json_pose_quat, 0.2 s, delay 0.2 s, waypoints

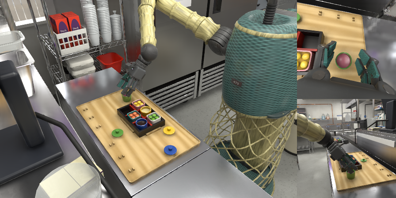R 648 -354 77, 62 -15 -77, -23 -97 0, 67. Base. Camera 1124 587 739, -45 -68 -57, -82 57 -4
{"arm": {"position": [0.648, -0.354, 0.077], "rotation": [0.041, 0.933, -0.110, 0.339], "gripper": 0.067}, "base": [0.000, 0.000, 0.000]}

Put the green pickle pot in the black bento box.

{"arm": {"position": [0.648, -0.354, 0.065], "rotation": [0.041, 0.934, -0.104, 0.340]}}
